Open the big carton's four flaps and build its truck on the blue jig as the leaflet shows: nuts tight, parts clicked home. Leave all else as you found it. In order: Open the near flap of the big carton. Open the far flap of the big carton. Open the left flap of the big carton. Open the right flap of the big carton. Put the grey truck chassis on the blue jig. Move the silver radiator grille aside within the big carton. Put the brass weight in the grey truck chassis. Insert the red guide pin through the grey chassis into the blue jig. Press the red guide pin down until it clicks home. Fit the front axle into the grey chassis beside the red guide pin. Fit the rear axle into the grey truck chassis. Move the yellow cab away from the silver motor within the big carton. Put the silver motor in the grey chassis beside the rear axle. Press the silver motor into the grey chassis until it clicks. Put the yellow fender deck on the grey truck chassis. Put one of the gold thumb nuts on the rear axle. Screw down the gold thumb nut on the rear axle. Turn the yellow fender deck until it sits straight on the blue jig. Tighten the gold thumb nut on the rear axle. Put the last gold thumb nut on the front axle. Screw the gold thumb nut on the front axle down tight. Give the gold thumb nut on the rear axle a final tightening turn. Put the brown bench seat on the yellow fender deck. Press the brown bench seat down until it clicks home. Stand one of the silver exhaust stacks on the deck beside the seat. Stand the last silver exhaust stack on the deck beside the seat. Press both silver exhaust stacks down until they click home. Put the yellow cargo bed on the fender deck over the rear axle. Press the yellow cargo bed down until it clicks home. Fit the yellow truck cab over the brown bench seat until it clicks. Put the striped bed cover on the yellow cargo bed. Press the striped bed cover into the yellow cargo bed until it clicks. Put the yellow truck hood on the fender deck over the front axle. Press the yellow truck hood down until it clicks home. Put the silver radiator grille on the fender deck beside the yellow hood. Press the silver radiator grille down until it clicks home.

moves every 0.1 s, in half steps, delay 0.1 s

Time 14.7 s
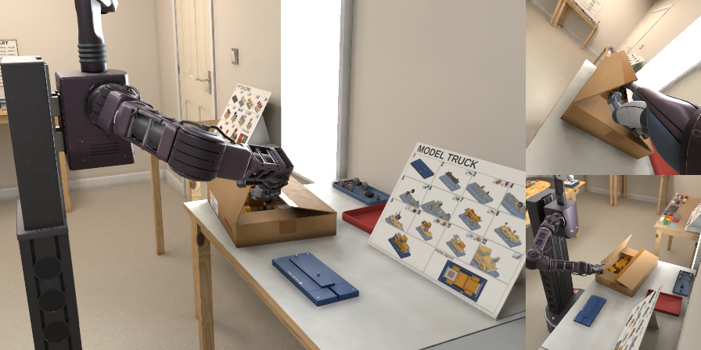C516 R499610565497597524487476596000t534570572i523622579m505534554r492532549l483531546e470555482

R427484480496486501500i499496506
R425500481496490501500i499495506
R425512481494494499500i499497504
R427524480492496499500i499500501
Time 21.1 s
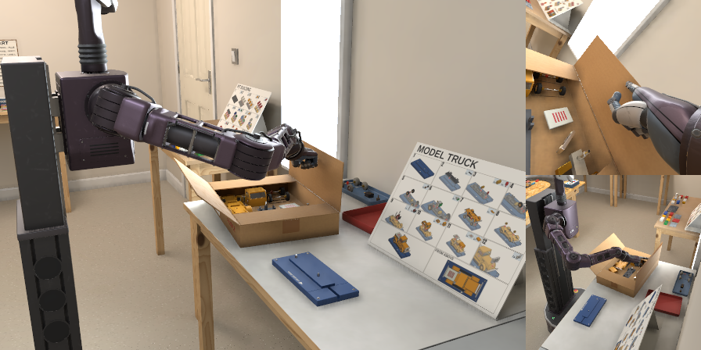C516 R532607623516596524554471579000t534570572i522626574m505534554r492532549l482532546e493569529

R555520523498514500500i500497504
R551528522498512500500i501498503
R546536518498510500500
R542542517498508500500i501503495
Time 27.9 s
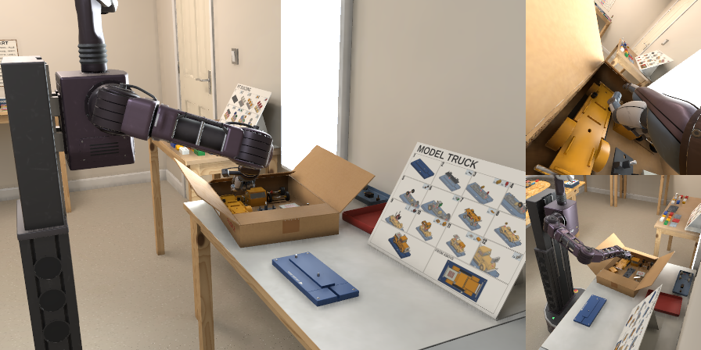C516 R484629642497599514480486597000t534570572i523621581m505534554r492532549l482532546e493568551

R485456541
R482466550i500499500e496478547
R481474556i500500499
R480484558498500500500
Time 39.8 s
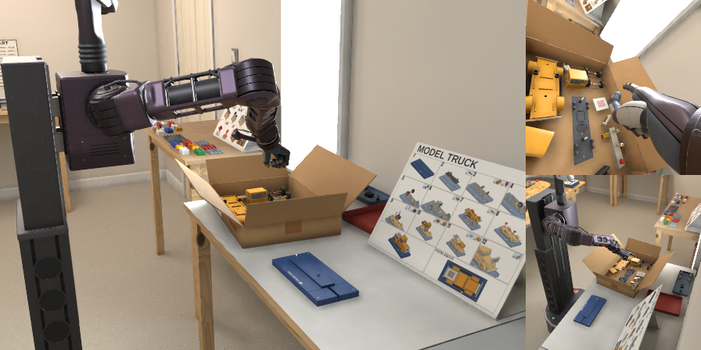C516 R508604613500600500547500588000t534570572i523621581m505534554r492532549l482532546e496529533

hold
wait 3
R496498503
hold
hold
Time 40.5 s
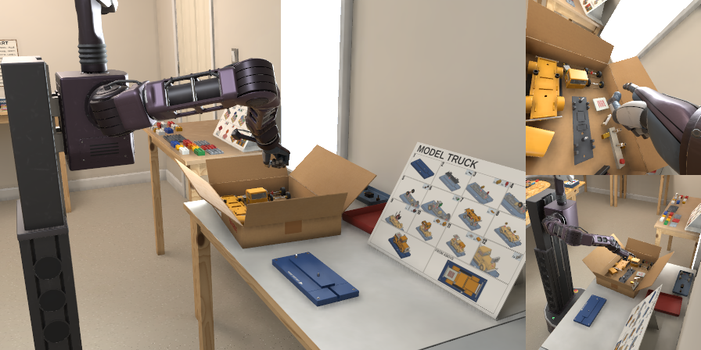C516 R508604613500600500547500588000t534570572i523621581m505534554r492532549l482532546e496529533

hold
Rt500499502i500498502
Rt503489514i499492509m500499510
Rt500461531i498481517m499508533r500500502l500500501
Rt490438532i498474520m500535549r500500503
Rt483435520i498480514m500555541r500502505l500501503
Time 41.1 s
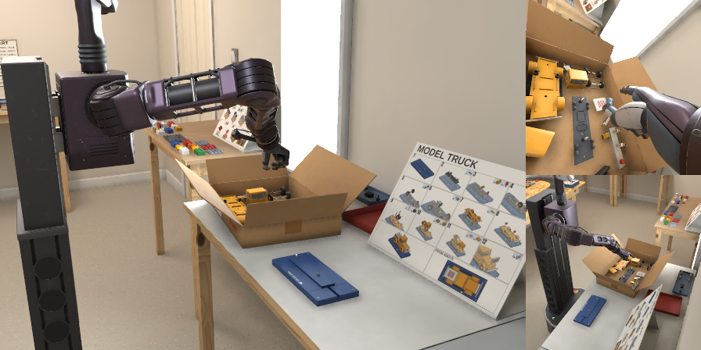C516 R508604613500600500547500588008t537551593i521609593m506533574r492532550l482532546e496529533

Rt478450504i499485508m499550521r500501504
Rm502528503
Rt491488497m501511499r500501502l500500502
hold
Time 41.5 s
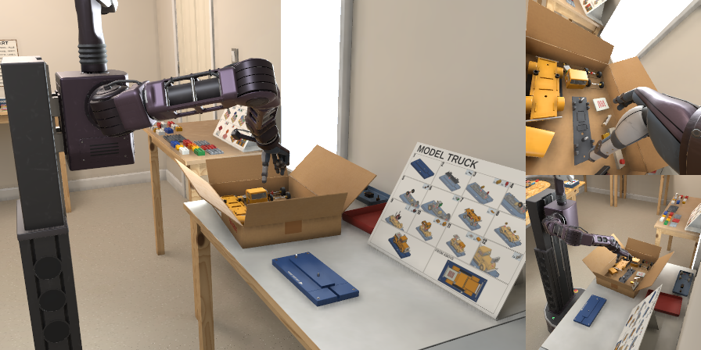C516 R508604613500600500547500588081t515492604i520590604m504587606r492533554l482533549e496529533

R498494500500506500500t499507501i500488502m500489500
R500486498500516500500t499511501i500488501m500488500
R501484496500526500500t500507501i500488501m500489500
R503490493500532500500t500504500i500498500m500496500
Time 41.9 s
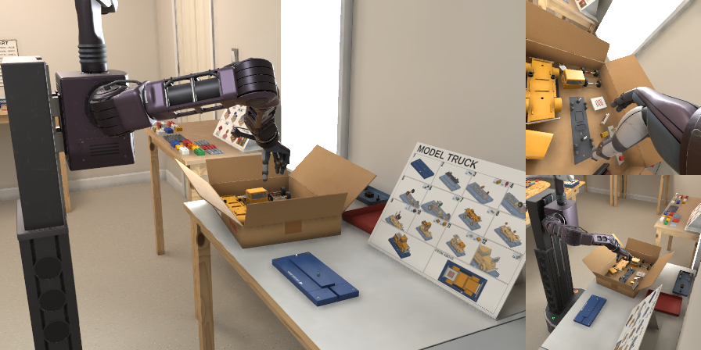C516 R508602613500600500553500585068t513498605i520578606m505579606r492534556l482532550e495529532

R505498493500536500500t500503500i500498500m500498500
R503504495500536500500
R503512495500536500500i500500499m500498500
R503524495500536500500t500516500i500494500m500491499r500500498l500501498
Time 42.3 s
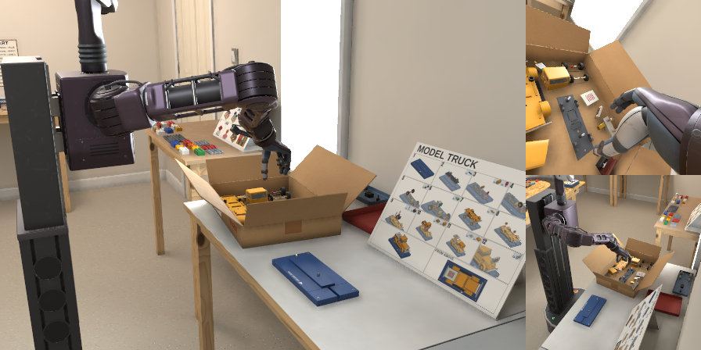C516 R509602611500600501573500568062t513502605i520576606m505576605r492534556l482532550e496531532

R505540495500536500500t500505500i500498500m500497499r499500500l500501500e506526523
R505558493498536498500t501515499i500492500m500493499r500500498l500500498
R503570493498536498500t500493500i500503500m500505501r500500501l500500501
R503574493500536500500t500492500m500505501
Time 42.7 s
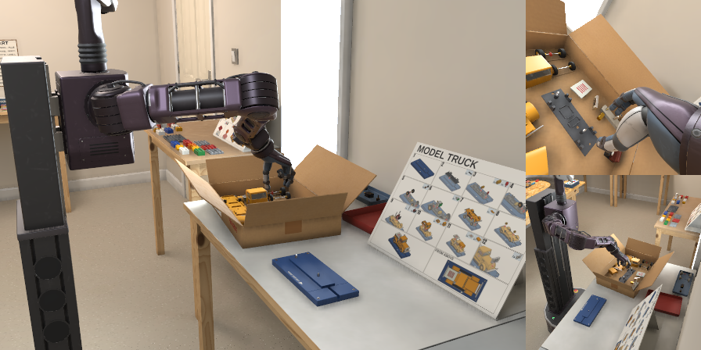C516 R511612610500600500588500547045t513513605i520571605m505570605r492534554l482533549e497537537

R503568495500532500500
R501562496500526498500e499544529
R500548498500516498500
R498524500
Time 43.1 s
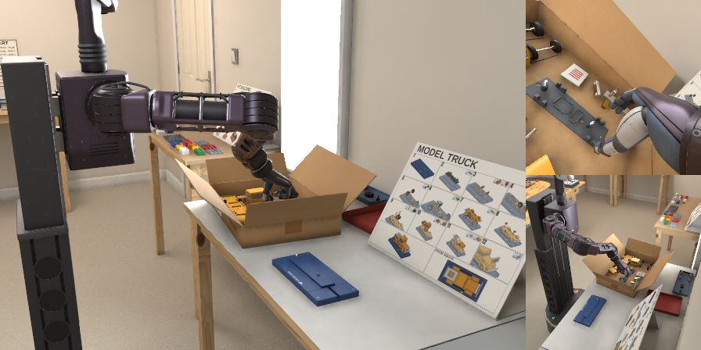C516 R512626609500600500596500527060t513503605i520575606m505576606r492534555l482533550e497548543

R498506500500502500500
hold
hold
hold
R498522500
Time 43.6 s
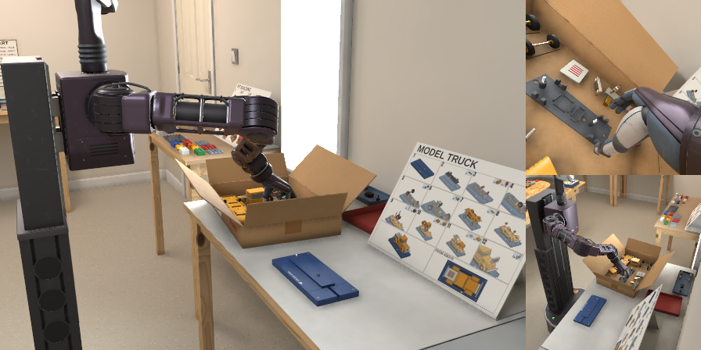C516 R512628609500600500597500525060t513503605i520576606m505576606r492534555l482533550e497550544

R498542500
R498544500
R498532502
R498518502
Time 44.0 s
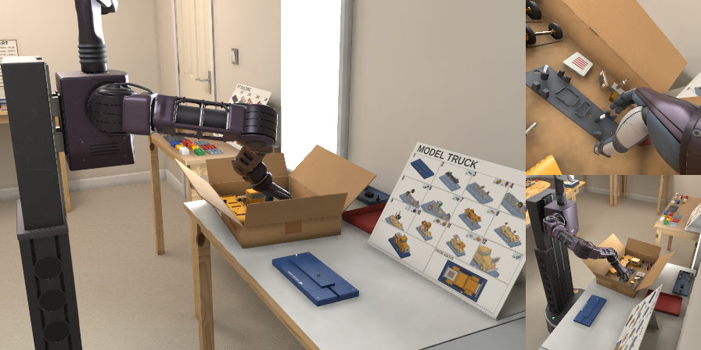C516 R512635608500600500597500526060t513503605i520576606m505576606r492534555l482533550e497555545

hold
R498500500
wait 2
Rt500503500i500496500m500495500
hold
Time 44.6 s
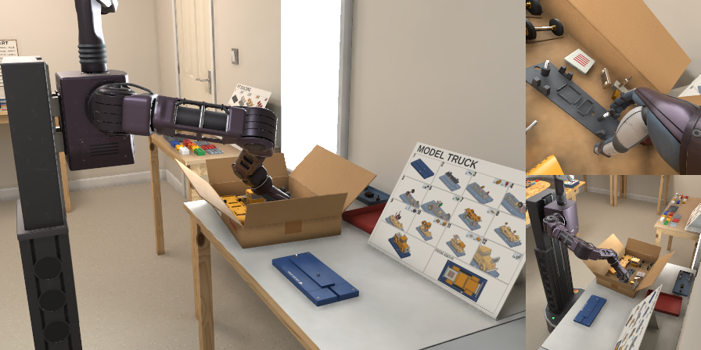C516 R512637609500600500597500526060t513503605i520575606m505576606r492534555l482533550e496557545

Ri500496500
Rt500503500i500496500m500495500
Ri500496500m500495500
Rt500503500i500496500m500495500
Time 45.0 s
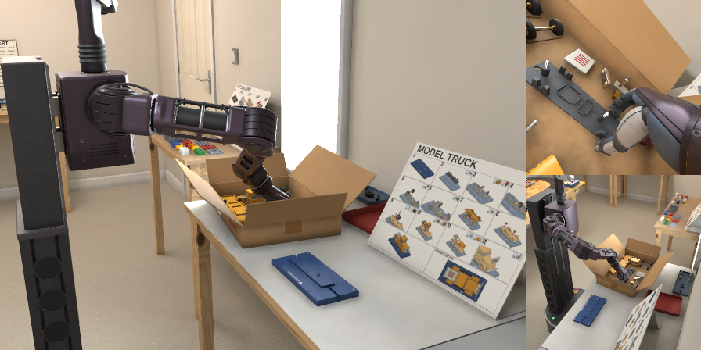C516 R512637609500600500597500526051t513506605i520570606m505570606r492534555l482533550e496557545

Ri500495500m500494500
Rt500503500i500495500m500494500
Rt500498500i500495500m500499500
Ri500497500
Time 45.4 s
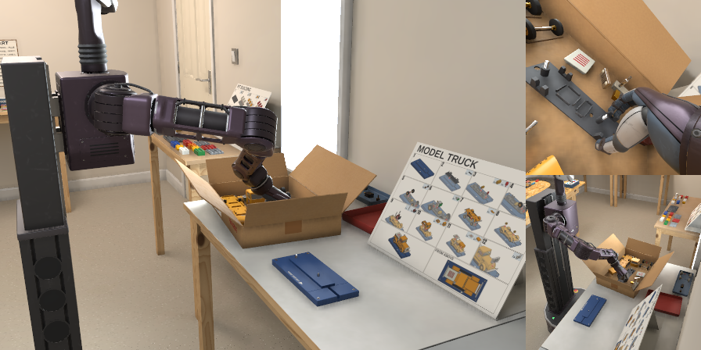C516 R512637609500600500597500526045t513507605i520565606m505564606r492534555l482533550e496557545

Rt500507499i500497499m500496498r500500499
Rt500517499i499495499m500492498r500500497l501500498
Rt501523497i499492498m500489497
Rt501520497
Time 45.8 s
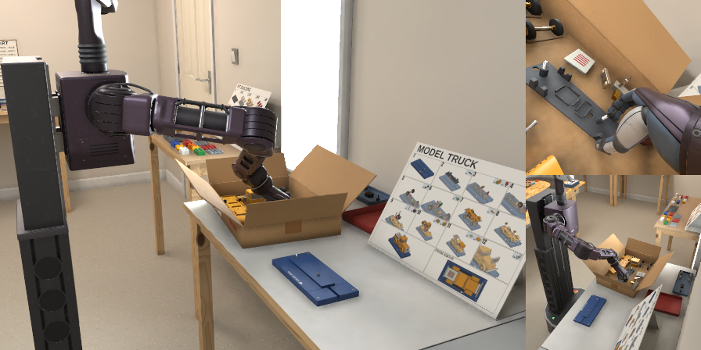C516 R512637609500600500597500526043t513508605i520564605m505564605r492534554l482533549e496557545

Rt501520497i499490498m500488497r500500498l500500498
Rr500500498
Rr500500498l500500498
Rr500500498l500500498
hold
R498494500r500500498l500501498
R498466500e504474497
R500436498e506450489
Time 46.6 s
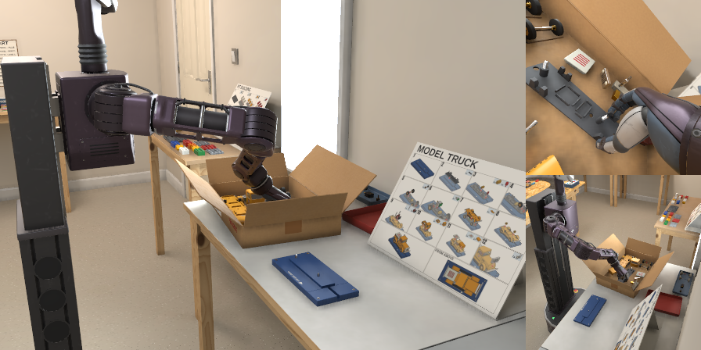C516 R512637609500600500597500526042t513509605i519564605m505563605r492534550l482533545e496557545

R500414488r499501499l500501499
R504408475
R510412454500498500500
R515418434500496500500e491440416
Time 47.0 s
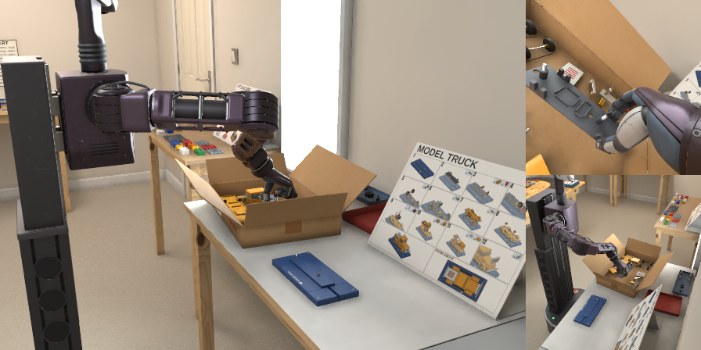C516 R513621606500600500597500526042t513509605i519563605m505563605r491535548l482535544e497546540

R516426420500496500500r500501499l500500499e482444410
R517432414498496500500
R519442409498496500500
R521448403500494500500
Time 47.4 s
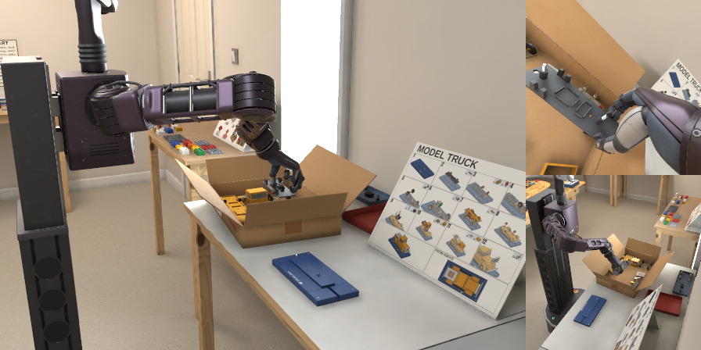C516 R516606590500600500596500528042t513509605i519563605m505563605r491535547l482535543e494535521

R523458399500494500500e446486392
R522466397e441504397
R522478397498496500500e436522400
R524488394498494500500
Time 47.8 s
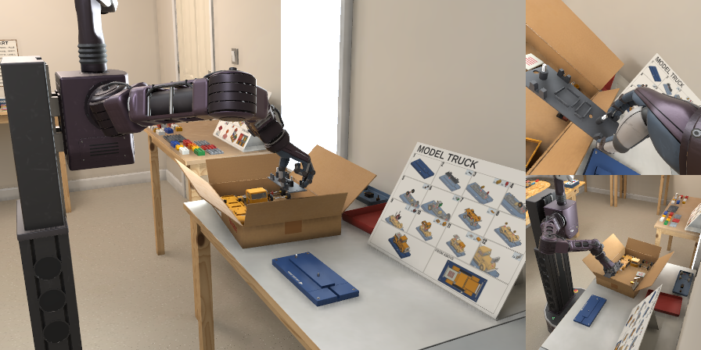C516 R522597569500600500595500532042t513509605i519563605m505563605r491536547l481535543e484532498

R526496392500494500500
R526504392500494500500
R524510392
R524514392498496500500
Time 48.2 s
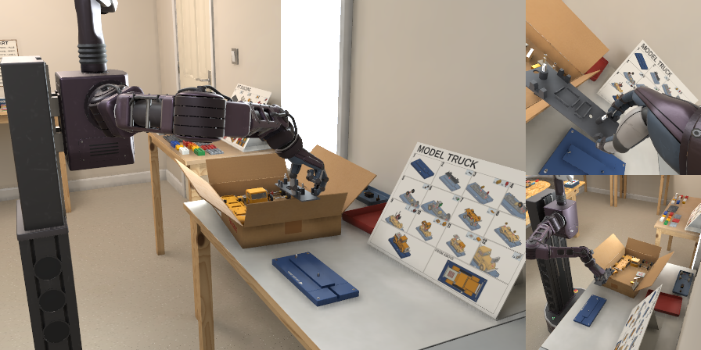C516 R527596546500600501593500536042t513509605i519563605m505563605r491536547l481535543e470539481

R524516394498494500500
R523522399500494500500
R520538415500496500500
R515556436
